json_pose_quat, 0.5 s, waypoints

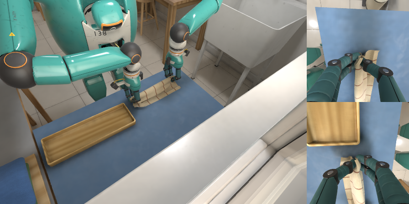R 346 -26 28, -1 -1 -100, -100 1 1, 0, tips 0 -9 146, 12 4 147, -12 5 147. L 337 193 33, 0 0 -100, 100 1 0, 0, tips 0 9 145, 12 -3 147, -12 -4 146. Base. Camera 775 -249 615, -49 38 -78, 57 82 5
{"right": {"position": [0.346, -0.026, 0.028], "rotation": [0.006, 0.704, -0.710, 0.001], "gripper": 0.000, "thumb": [0.000, -0.009, 0.146], "index": [0.012, 0.004, 0.147], "middle": [-0.012, 0.005, 0.147]}, "left": {"position": [0.337, 0.193, 0.033], "rotation": [0.002, 0.704, 0.710, 0.002], "gripper": 0.000, "thumb": [0.000, 0.009, 0.145], "index": [0.012, -0.003, 0.147], "middle": [-0.012, -0.004, 0.146]}, "base": [0.000, 0.000, 0.000]}

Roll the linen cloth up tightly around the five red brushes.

{"right": {"position": [0.331, -0.031, 0.077], "rotation": [0.007, 0.704, -0.711, 0.001], "thumb": [0.000, 0.003, 0.141], "index": [0.012, -0.003, 0.143], "middle": [-0.012, -0.004, 0.143]}, "left": {"position": [0.325, 0.190, 0.080], "rotation": [0.001, 0.704, 0.710, 0.002], "thumb": [0.000, -0.004, 0.139], "index": [0.012, 0.009, 0.141], "middle": [-0.012, 0.004, 0.143]}}
